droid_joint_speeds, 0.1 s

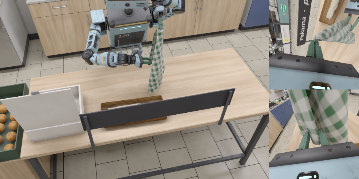R joints 102 24 -62 85 118 -47 -46, 579 61 224, 4 97 -25, 100 -4 0, 29. L joints 158 20 -79 70 83 -97 -41, 602 120 502, 68 -1 -73, -73 2 -69, 2. Torso joints 363. Base. Camera 1953 -321 1386, -69 13 -71, 22 98 -3

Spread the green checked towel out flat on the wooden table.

[0.00, 0.00, 0.00, 0.00, 0.00, 0.00, 0.00, 0.75, 0.00, 0.00, 0.00, 0.00, 0.00, 0.00, 0.00, 1.00, 0.000, 0.000, 0.000, 0.00]
